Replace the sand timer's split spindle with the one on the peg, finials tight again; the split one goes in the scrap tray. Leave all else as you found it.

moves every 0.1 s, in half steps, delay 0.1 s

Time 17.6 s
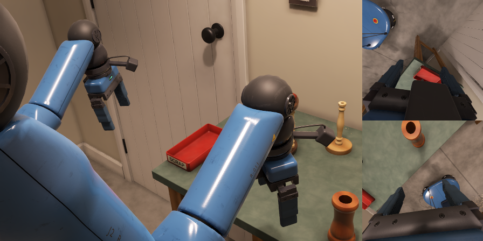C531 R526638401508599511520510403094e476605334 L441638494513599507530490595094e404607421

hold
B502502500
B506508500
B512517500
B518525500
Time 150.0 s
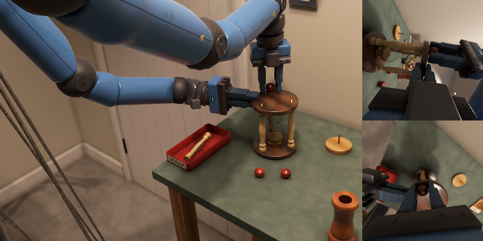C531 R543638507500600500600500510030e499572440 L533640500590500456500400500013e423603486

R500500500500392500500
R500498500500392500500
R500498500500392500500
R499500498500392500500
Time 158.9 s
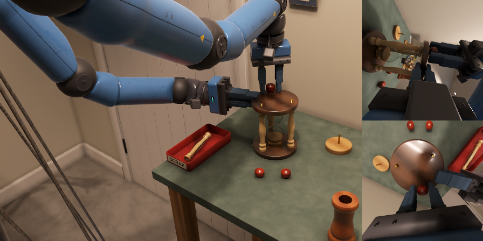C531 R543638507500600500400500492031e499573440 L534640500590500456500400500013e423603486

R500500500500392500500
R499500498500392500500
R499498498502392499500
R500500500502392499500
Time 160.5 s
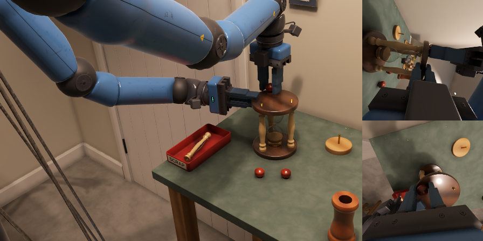C531 R543638507500600500569500428031e499572440 L534640500590500456500400500013e423603486

hold
hold
R500498500500508500500
R500498500500546500500
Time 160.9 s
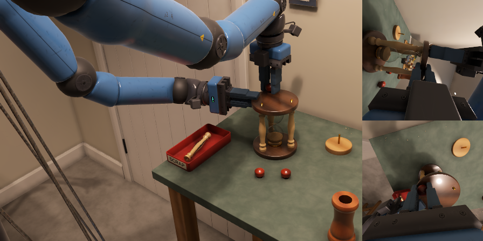C531 R543638507500600500568500427022e499572440 L534640500590500456500400500013e423603486

R500498500500586500500
R500498500500604500500
R500498500500608500500
R500498500500608500500
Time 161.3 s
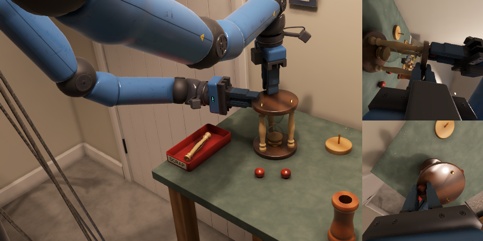C531 R543638507500600500511500401022e499572440 L534640500590500456500400500013e423603486

R499498498500608500500
R499498498500608500500
R499498498500608500500
R500498500500608500500
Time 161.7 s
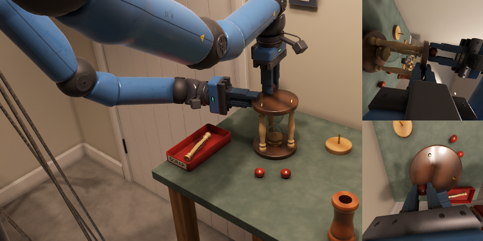C531 R543638507500600500434500425022e499572440 L534640500590500456500400500013e423603486

R500498500500608500500
R499498498500608500500
R499498498500608500500
R499498498500608500500
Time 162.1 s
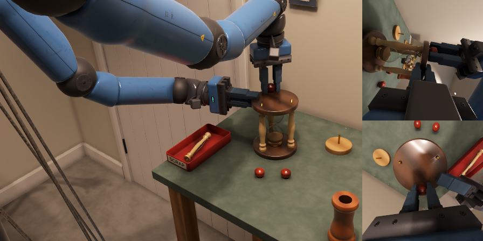C531 R543638507500600500400500499022e499572440 L534640500590500456500400500013e423603486

R499498498500608500500
R499498498500608500500
R500498500500608500500
R500498500500608500500
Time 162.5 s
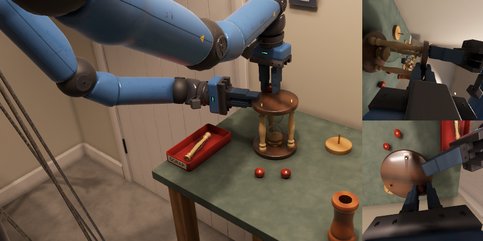C531 R543638507500600500432500573022e499573440 L534640500590500456500400500013e423603486

R499498498500608500500
R499498498500608500500
R497498500500608500500
R497498500500608500500
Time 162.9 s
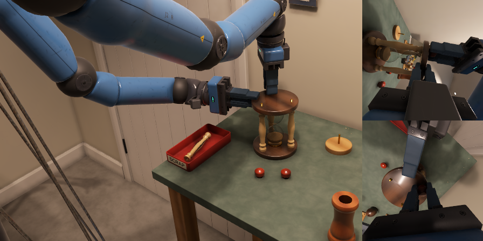C531 R543638507500600500508500600022e499573440 L534640500590500456500400500013e423603486

R500498500500608500500
R500498500500608500500
R500498500500610500500
R500498500500608500500
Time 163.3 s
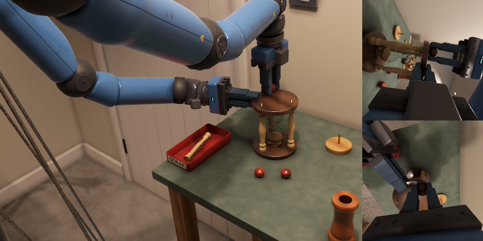C531 R543638507500600500579500561022e499573440 L533640500590500456500400500013e423603486

R500498500500608500500
R500498500500608500500
R500498500500600500500
R500498500500562500500
